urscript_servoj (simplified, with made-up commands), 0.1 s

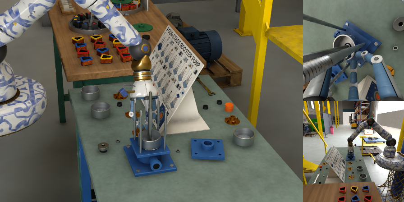R joints 15 42 0 97 -39 43 -75, 528 -238 108, -3 -44 -90, 1 90 -44, 13, tips 0 -15 146, 13 7 147, -12 7 146. Torso joints 570. Base. Camera 133 -1607 958, 25 85 -47, 96 -28 2
servoj([0.2615, 0.7401, -0.0010, 1.6863, -0.6837, 0.7500, -1.3025])
rq_move(231)
set_thumb([0.000, -0.015, 0.146])
set_index([0.013, 0.007, 0.147])
set_middle([-0.012, 0.007, 0.146])
set_torso([0.570])
set_base([0.000, 0.000, 0.0000])

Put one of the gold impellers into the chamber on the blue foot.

servoj([0.2822, 0.6561, 0.0275, 1.6728, -0.6456, 0.8364, -1.3712])
rq_move(230)
set_thumb([0.000, -0.016, 0.146])
set_index([0.012, 0.008, 0.147])
